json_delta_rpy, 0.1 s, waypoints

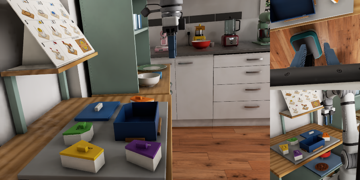R 441 -285 253, 0 0 -100, -21 -98 0, 39. Camera 536 536 366, 5 -96 -27, -100 -3 -8

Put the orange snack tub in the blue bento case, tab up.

{"arm": {"position": {"x": 40.4, "y": -36.2, "z": -40.2}, "rotation": {"roll": -0.4, "pitch": -0.3, "yaw": -7.5}, "grip": 0.27}}
